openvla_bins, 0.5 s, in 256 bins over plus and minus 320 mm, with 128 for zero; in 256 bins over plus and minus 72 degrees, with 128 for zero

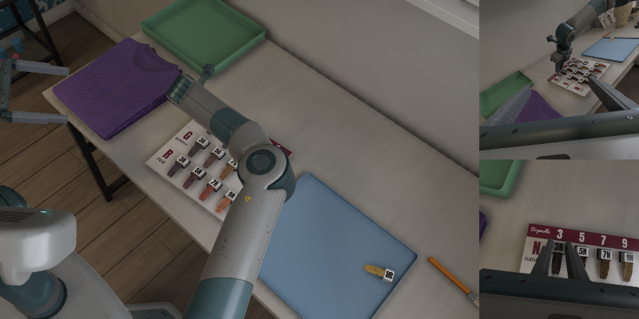R -56 -127 1318, 30 14 94, 78 53 -33, 27. L -434 -160 1096, 92 4 40, 14 90 -41, 128. Base. Camera 1103, 2 -54 -84

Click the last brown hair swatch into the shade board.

128 131 131 129 128 128 0 128 128 128 128 128 128 255 128 128 128
